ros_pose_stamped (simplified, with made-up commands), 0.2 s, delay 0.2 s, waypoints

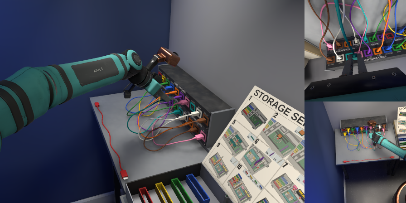R 772 -221 172, 48 -52 -71, 75 67 1, 14. Camera -97 -401 641, 85 23 -48, 27 -96 2
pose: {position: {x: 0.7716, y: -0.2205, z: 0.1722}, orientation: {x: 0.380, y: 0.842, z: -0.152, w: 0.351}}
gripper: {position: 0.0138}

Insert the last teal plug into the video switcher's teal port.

pose: {position: {x: 0.7778, y: -0.2808, z: 0.1356}, orientation: {x: 0.399, y: 0.833, z: -0.165, w: 0.346}}
gripper: {position: 0.0000}
